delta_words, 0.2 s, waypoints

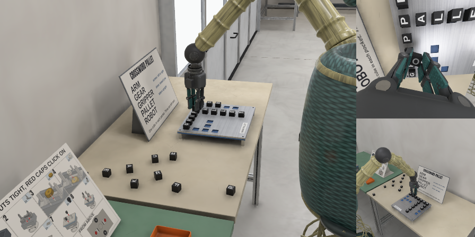R 46 712 1611, -1 100 -1, 77 0 -63, 24. Base. Camera 833, -2 43 90, 100 4 0

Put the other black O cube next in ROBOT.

R right 47 away 41 cw 17 close 24 B500500500
